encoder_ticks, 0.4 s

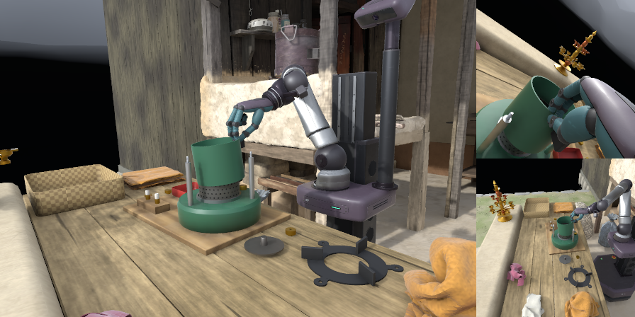R joints 92 30 125 114 -84 60 79, 506 3 232, 38 -13 -91, 86 -30 41, 0, tips 17 45 121, 24 56 124, 6 56 124, -10 42 56, -22 42 51. Torso joints 440. Base. Camera 1095 676 347, -64 -74 -19, -75 66 -4
3089,2384,3469,3347,1096,2733,2948,0,17,45,121,24,56,124,6,56,124,-10,42,56,-22,42,51,440,0,0,2048

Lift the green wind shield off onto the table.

3082,2392,3515,3254,1148,2797,2852,0,22,82,95,19,34,113,4,34,110,-11,42,57,-21,41,52,440,0,0,2048
